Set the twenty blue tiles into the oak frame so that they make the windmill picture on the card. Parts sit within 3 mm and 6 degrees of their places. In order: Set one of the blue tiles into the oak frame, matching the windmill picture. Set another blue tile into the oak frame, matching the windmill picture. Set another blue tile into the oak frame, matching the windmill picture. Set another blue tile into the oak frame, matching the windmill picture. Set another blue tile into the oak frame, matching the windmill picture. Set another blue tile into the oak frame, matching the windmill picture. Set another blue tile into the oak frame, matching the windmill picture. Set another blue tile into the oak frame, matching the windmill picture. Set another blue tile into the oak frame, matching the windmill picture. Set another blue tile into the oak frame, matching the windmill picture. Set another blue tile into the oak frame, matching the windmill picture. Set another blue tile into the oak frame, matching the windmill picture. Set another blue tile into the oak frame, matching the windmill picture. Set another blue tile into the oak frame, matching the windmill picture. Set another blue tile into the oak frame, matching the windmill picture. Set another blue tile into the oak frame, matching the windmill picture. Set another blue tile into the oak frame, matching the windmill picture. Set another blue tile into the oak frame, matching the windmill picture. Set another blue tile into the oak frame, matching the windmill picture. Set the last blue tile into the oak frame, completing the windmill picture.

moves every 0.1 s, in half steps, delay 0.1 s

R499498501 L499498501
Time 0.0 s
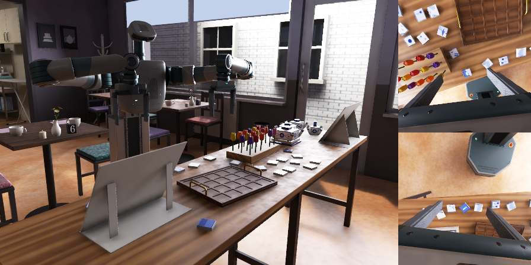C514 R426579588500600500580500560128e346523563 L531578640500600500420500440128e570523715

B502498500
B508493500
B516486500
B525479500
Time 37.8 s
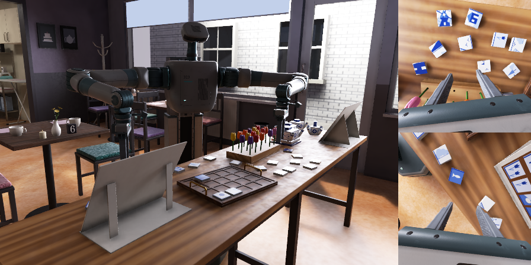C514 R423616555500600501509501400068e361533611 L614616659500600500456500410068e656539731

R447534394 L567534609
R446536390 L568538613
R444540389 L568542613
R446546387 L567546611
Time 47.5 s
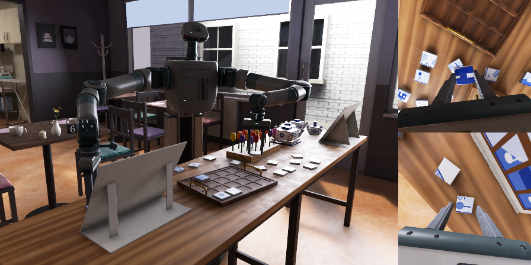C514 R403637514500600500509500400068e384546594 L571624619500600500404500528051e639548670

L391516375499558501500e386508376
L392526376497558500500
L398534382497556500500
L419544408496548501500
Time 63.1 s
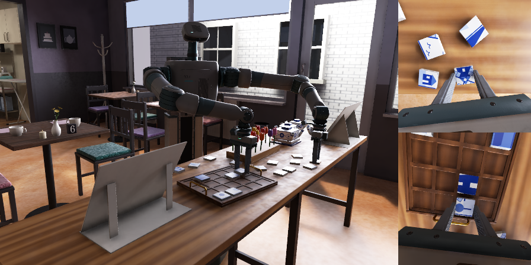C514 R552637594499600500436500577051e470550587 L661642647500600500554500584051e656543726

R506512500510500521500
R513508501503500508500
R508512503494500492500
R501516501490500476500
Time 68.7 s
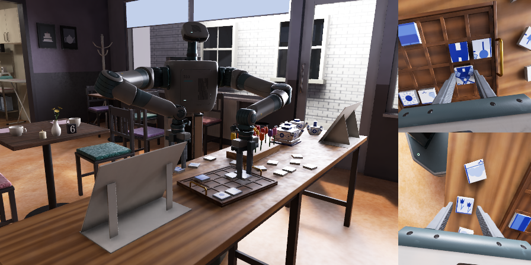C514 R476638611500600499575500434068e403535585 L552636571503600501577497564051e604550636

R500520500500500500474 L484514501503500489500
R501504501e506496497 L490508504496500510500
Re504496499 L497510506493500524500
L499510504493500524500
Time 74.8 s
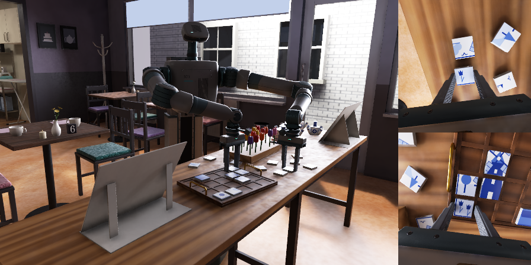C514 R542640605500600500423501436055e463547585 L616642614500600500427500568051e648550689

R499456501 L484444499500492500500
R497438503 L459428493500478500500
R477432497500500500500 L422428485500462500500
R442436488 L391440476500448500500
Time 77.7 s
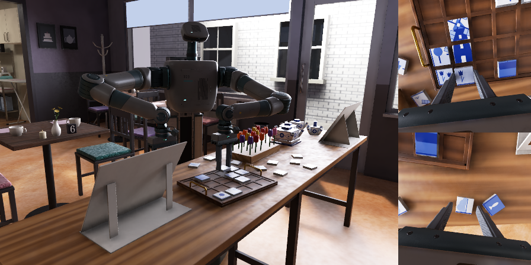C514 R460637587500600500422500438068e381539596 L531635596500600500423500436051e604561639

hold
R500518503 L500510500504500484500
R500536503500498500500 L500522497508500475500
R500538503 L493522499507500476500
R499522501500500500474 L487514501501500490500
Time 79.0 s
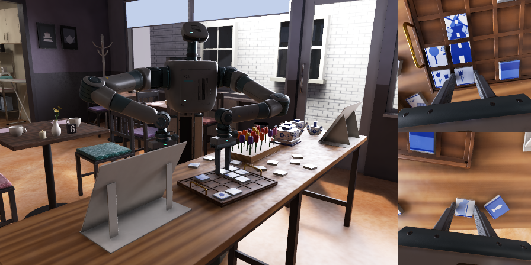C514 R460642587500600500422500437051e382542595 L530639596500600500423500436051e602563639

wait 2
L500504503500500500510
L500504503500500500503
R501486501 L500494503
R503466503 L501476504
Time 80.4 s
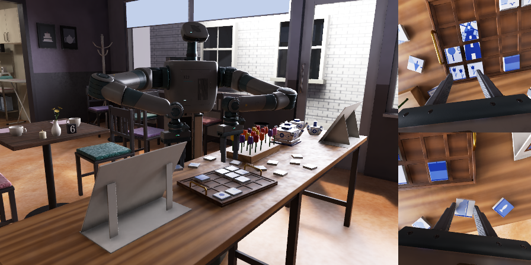C514 R477631586500600500409500459051e397537588 L541626603500600499419500441068e615555645

R610488497499548499500 L633496593503524500500
R610490497499548499500 L632498591503524500500
R610492497499546499500 L635502591503524500500
R610494497500546500500 L633502590501524499500
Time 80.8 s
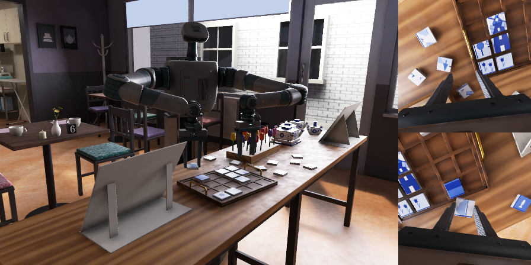C514 R496629585500600500401500487051e415538583 L564625618500600499412500452068e634552665

R610494499500546500500e612508490 L632504591501524499500e577478647
R610496497499548499500e612506495 L632506591500524500500e566476652
R610496497499548499500 L632508591500524500500e557474658
R607498497499546499500 L632510591501522499500e546478658
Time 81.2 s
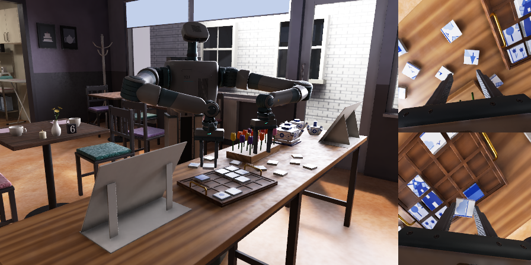C514 R515628584499600501401499514051e433539580 L586625632500600500406500466068e649548690

R607500497499546499500 L631512590501522499500e532476650
R607502497499546499500 L629512588501524499500
R609506495499548499500 L632514588501524499500
R607506497499548499500 L631516590501524499500
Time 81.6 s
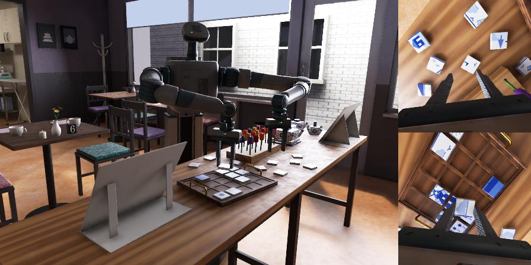C514 R534629583500600500409499541051e451541582 L609628647500600500402500479068e655544717

R607510497499546499500 L631520590500524500500
R606516495499546499500 L629526588499524499500
R592522495499542499500 L614530579499522499500
R569526498499536499500 L587534560500518497500
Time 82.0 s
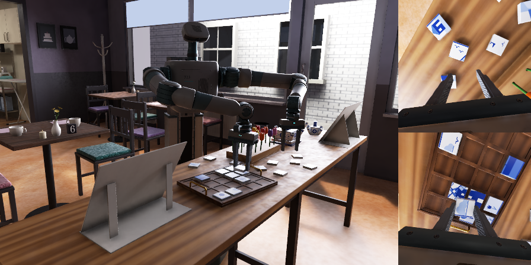C514 R553631582499600501423499564051e470545586 L632632662499600500400499493068e655540741

R541522498497524497500 L554528539500512497500
R518514498 L526516520
R504504499499504499500
hold
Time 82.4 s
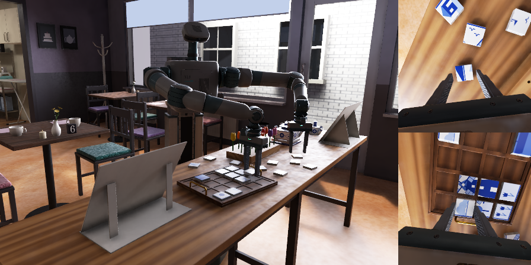C514 R562635582500600500435500576051e479548590 L644637670500600500400500501068e654539750

hold
hold
hold
hold
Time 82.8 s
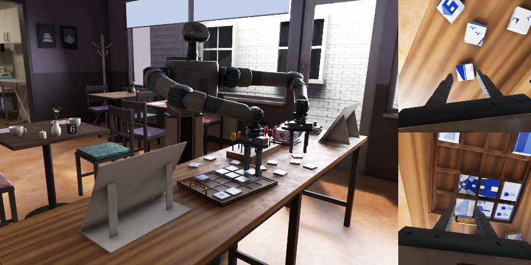C514 R563635582500600500436500576051e479548590 L644637671500600500400500501068e654539750

R494498500 L496496499
L494496497
R494498500
hold
R496498501 L497498500
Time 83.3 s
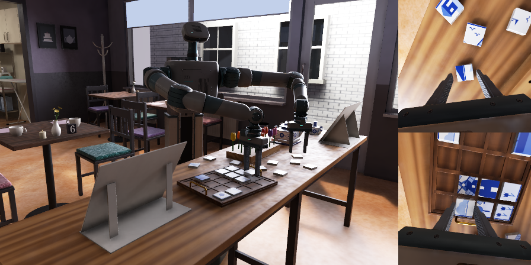C514 R562635582500600500436500576051e479548590 L644637670500600500400500501068e654539749

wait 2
R497512500506502514500 L497518500
R500522500511502525500 L499536501
R507522501 L499538501
R514514500503500508500 L501522501500500500474
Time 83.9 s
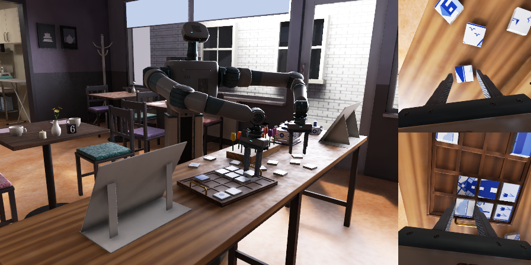C514 R562637581494600503436494577051e484550593 L643639670500600500400500501068e654540748

R507508501493500490500
R499510501489500477500
R499508501490500476500
hold
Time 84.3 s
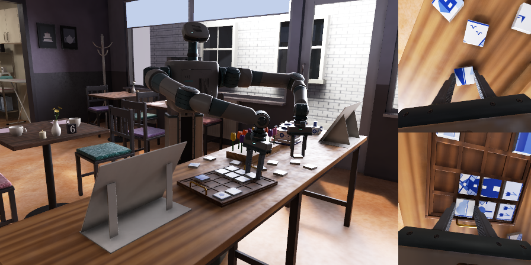C514 R563639582494600502436495577051e485551594 L644642670500600500400500501051e654540747

hold
hold
hold
hold
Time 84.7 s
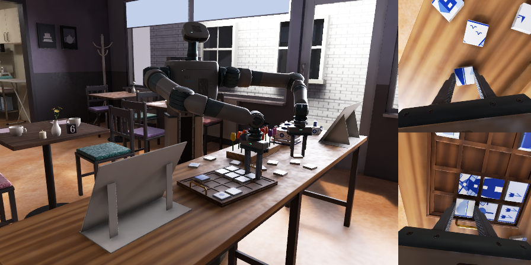C514 R563640582500600500436500577051e481551592 L644642670500600500400500501051e654540747

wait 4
L499498501
hold
hold
R499500501500500500510
R499500501500500500503
R496492504 L499486501
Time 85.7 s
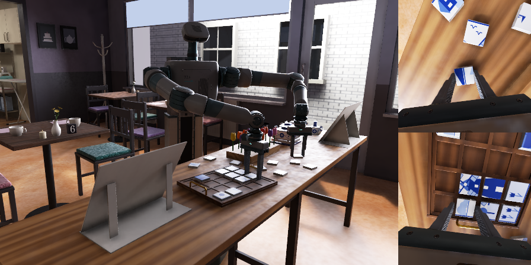C514 R564640581500600500436500577057e481551592 L644643670500600500400500501051e654540747

R497476503 L499464501
R497456503 L484444490500508500500
R499438501 L459432468500520500500
R482434499500498500500 L426436441500538500500
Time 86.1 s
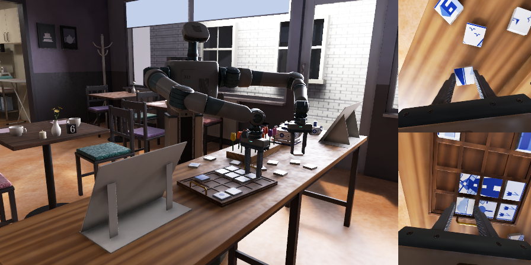C514 R564636582500600500436500577054e481549591 L643637669500600499400500503051e654539749

R453440496500494500500 L401450418501552499500e514512401
R421456492500488500514 L385464403503562500500e514514373
R392470489500482500500 L375472396500566500500
R377482488501476501500 L374478395500568500500
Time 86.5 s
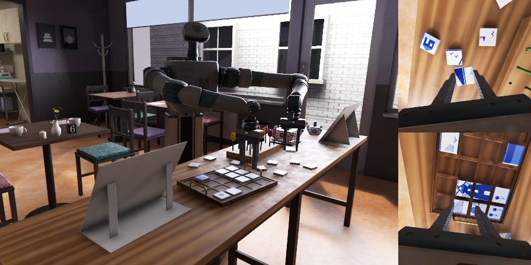C514 R556627581500600499433501574068e474543588 L627629656500600500406500533051e656541736

R370488489501476501500 L372484396500568500500
R368494491501474501500e381488475 L372488396500568500500
R370496489501476501500e380486482 L374490397499568501500e464514335
R370500489501474501500e380488488 L372492396499568501500e453510335
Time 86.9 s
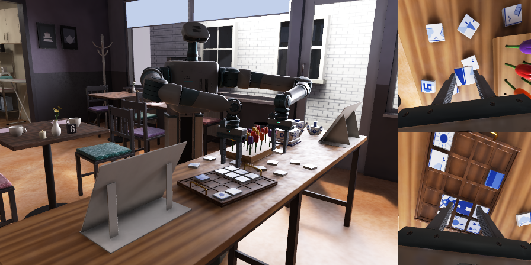C514 R534625579500600499423501564068e453540582 L606627638500600500426500567051e654544709

R370500489501476501500e380492493 L372492396499568501500e443504339
R368504491501476501500e376496501 L372496396499568501500
R368504488501476501500e378498506 L374496395497568500500
R368506488501476501500e381498512 L374498395497568500500
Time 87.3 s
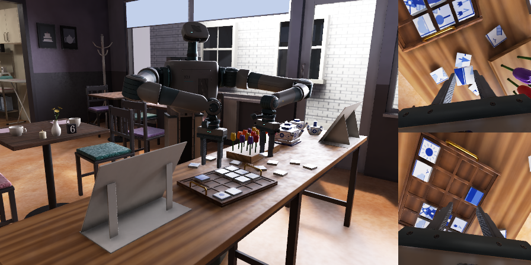C514 R513625577500600499415500552068e432538580 L584626620500600501458499591051e646546682

R370508489500476500500e384498518 L372502396497568500500
R370508489500476500500 L372502396499568501500
R373508489500476500500 L375502396499566501500
R373510489501474501500 L375504396497566500500
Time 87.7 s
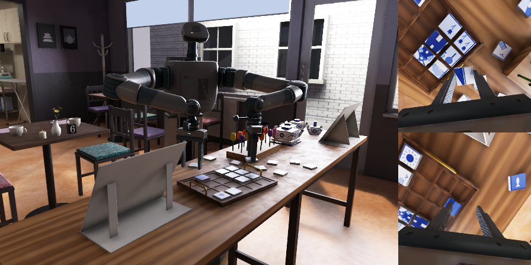C514 R491627575500600499408501539068e411537583 L563627602500600501498499600051e630547658

R373512489501476501500 L375506396497568500500
R373514489501476501500e396500543 L375510396497568500500e367502402
R373516489500476500500e398500549 L376512395497568500500e357506409
R375520489500476500500e403500550 L378514396497568500500e350510419
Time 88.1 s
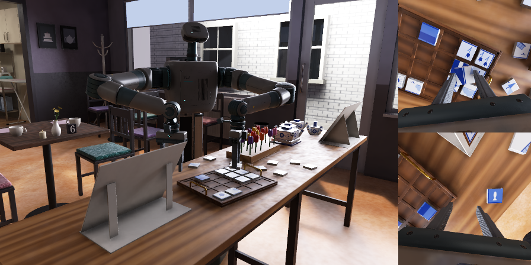C514 R469629572500600500403500525068e391538590 L541628584500600501537499593051e609548640

R375526489499476501500e410506554 L378520396497568500500e344516430
R391530491499478501500e428508547 L392524410496562501500e355518444
R418532495499482501500 L418530430496550501500
R449526497501488501500 L450526456496534501500
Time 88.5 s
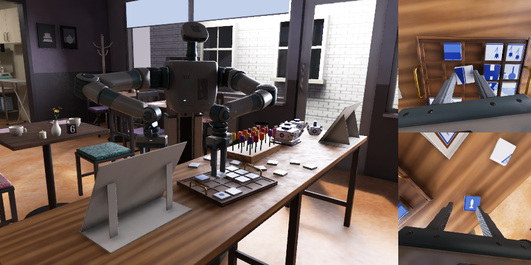C514 R449634570501600500401501512068e375538599 L521632567500600501569499572051e583550627

R477514500 L479516479
L496506493497506500500
R500498503
hold
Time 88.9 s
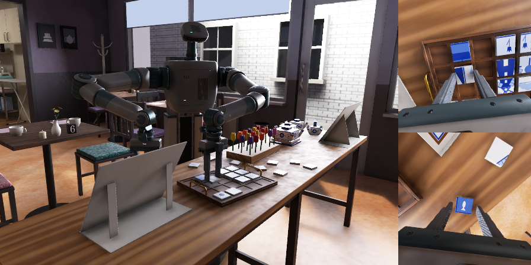C514 R444637570500600501400500508068e371539602 L516635563500600500577500564051e574552625

hold
hold
hold
R503498503 L503496503
R506498503 L506498503
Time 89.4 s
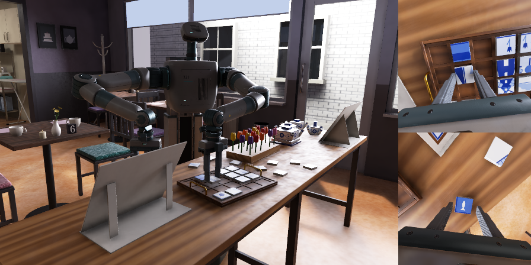C514 R444637570500600500400500508068e371539602 L516635563500600500577500564051e574552625

hold
hold
hold
hold
R501518504 L499500504
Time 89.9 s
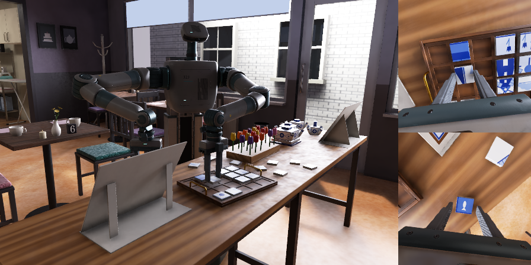C514 R445637570500600500400500508068e372539602 L517635563500600500577500564051e574552625

R501536504 L496506507501500499500
R501536504500498500500 L496514507506500486500
R500520503499498499474 L496518504508500475500
L489514503506500477500
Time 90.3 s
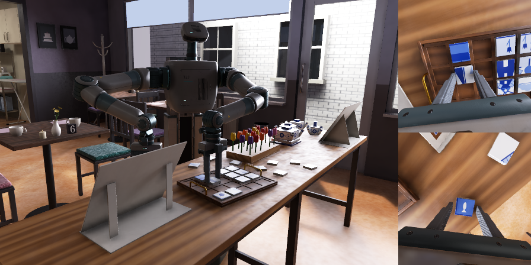C514 R445642570500600501400500507063e373541601 L516637564504600502576496564051e573553624

L486510506501500490500
L492514506496500510500
L494518506493500524500
L496516507494500523500
